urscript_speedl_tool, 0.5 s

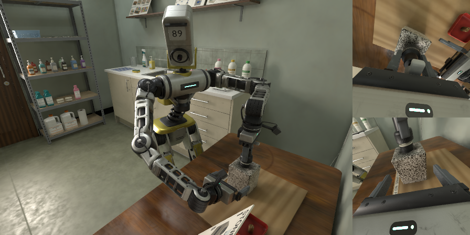R 212 534 565, 72 24 65, 67 0 -75, 110. L 278 456 624, 0 100 1, -61 1 -80, 48. Base. Camera 626, -1 41 91, 100 2 0

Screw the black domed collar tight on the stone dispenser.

speedl(in_tool([0.000, 0.000, 0.000, 0.00, 0.00, 0.00]), a=5) # right
rq_move(0) # right
speedl(in_tool([0.001, -0.002, 0.010, -0.01, -0.01, 0.00]), a=5) # left
rq_move(167) # left
set_base([0.000, 0.000, 0.000])
